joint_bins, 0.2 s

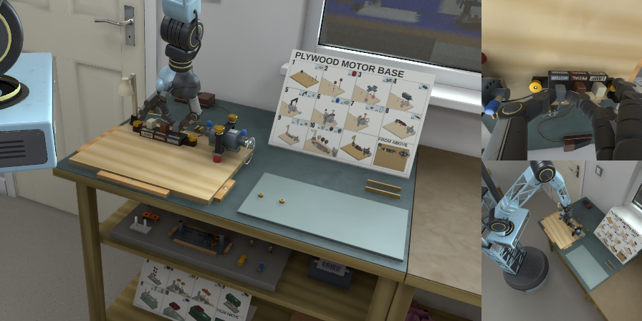R joints -27 43 15 121 -6 8 -96, 481 406 74, 2 21 -98, -77 63 12, 13, tips 0 -21 175, 30 98 175, 0 15 177, -30 99 175. Torso joints 600. Base. Camera 206 -774 615, 33 81 -48, 94 -33 8

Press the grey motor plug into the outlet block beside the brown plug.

128 128 128 128 128 128 128 0 128 128 128 128 126 129 128 128 128 128 128 128 128 128 128 128
